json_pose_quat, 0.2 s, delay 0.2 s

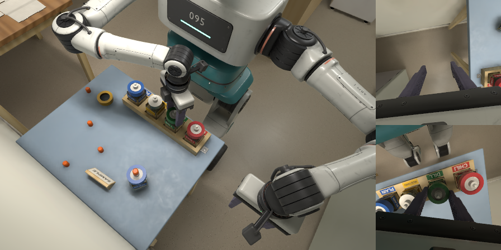R 276 41 101, 1 0 -100, 43 90 0, 57. L 421 386 178, 0 0 -100, 0 -100 0, 68. Base. Camera 608 272 800, -42 -22 -88, -60 79 9
{"right": {"position": [0.276, 0.041, 0.101], "rotation": [0.003, 0.223, 0.975, 0.002], "gripper": 0.057}, "left": {"position": [0.421, 0.386, 0.178], "rotation": [0.002, 1.000, 0.000, -0.001], "gripper": 0.068}, "base": [0.000, 0.000, 0.000]}

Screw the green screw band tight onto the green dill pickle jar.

{"right": {"rotation": [0.002, 0.246, 0.969, 0.002], "gripper": 0.046}, "left": {"position": [0.420, 0.385, 0.179]}}
